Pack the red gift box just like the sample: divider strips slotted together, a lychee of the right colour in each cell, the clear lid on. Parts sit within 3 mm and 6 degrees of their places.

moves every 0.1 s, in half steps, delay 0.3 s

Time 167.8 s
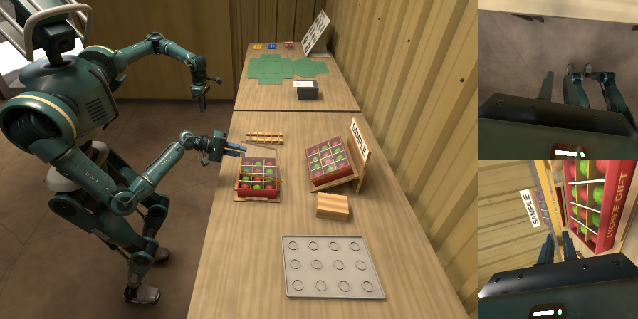C538 R496653459596527496473596498017e394658408 L447650543499600500477500403020e392588592

R500500500
hold
hold
R500504500
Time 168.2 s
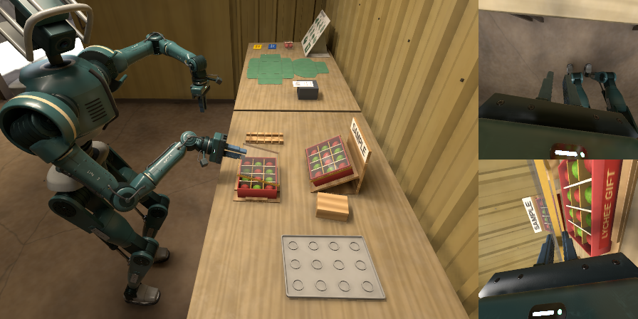C538 R496655459596525491475597499017e394659411 L447650542500600500477500403020e392588592

R499508498
R501510496
R501510496500498500500
R501510496
R501508496
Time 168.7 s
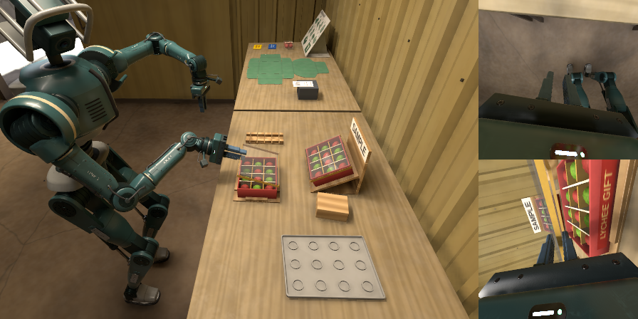C538 R496657459596525491475597499017e393659410 L447650542499600500477500403020e392588592

R501508496
R500508494
R498506494502500499500
R499504498
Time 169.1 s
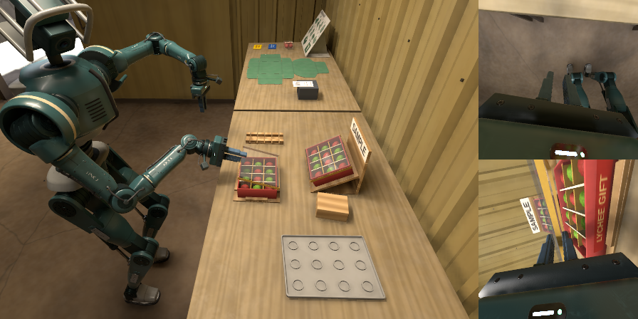C538 R497659458596525492474597499017e393659409 L447650542499600500477500403020e392588592

R498504501502500499500
R498506501504500499500
R497506499
R499504498503500501500
